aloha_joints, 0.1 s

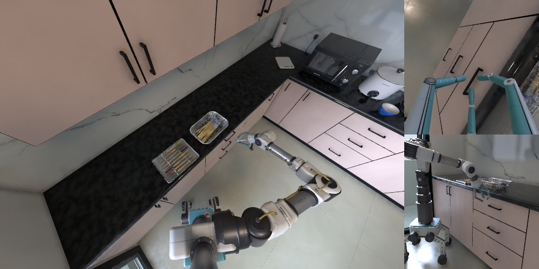R joints 73 78 -85 107 93 -43 -17, 609 -375 149, 39 40 -83, 65 52 56, 31, tips 0 -22 199, 19 11 200, -19 11 200. Torso joints 283. Base. Camera 123 -19 1163, 50 -5 -87, -12 -99 -1
[1.272, 1.364, -1.480, 1.870, 1.624, -0.748, -0.294, 0.18, 0.000, -0.022, 0.199, 0.019, 0.011, 0.200, -0.019, 0.011, 0.200, 0.283, 0.000, 0.000, 0.000]

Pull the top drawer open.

[1.369, 1.278, -1.631, 1.797, 1.561, -0.676, -0.217, 0.18, 0.000, -0.022, 0.199, 0.020, 0.011, 0.199, -0.020, 0.011, 0.199, 0.283, 0.000, 0.000, 0.000]
